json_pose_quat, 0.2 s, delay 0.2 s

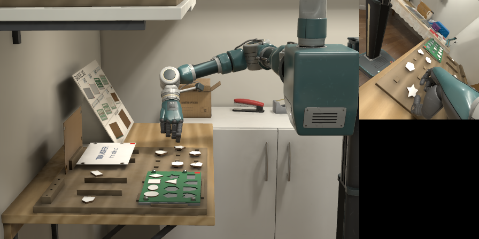R 424 -345 47, 0 0 -100, -12 99 0, 16, tips 17 25 106, 17 68 108, 6 43 74, -10 40 66, -22 39 60. Base. Camera 332 1579 571, 4 -97 -23, -100 -4 -1
{"arm": {"position": [0.424, -0.345, 0.047], "rotation": [0.001, 0.058, -0.998, 0.001], "gripper": 0.016, "thumb": [0.017, 0.025, 0.106], "index": [0.017, 0.068, 0.108], "middle": [0.006, 0.043, 0.074], "ring": [-0.010, 0.040, 0.066], "little": [-0.022, 0.039, 0.060]}, "base": [0.000, 0.000, 0.000]}

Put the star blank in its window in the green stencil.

{"arm": {"position": [0.423, -0.344, 0.045], "rotation": [0.001, 0.060, -0.998, 0.000], "gripper": 0.015, "index": [0.018, 0.068, 0.107], "middle": [0.006, 0.043, 0.073], "little": [-0.021, 0.039, 0.060]}}
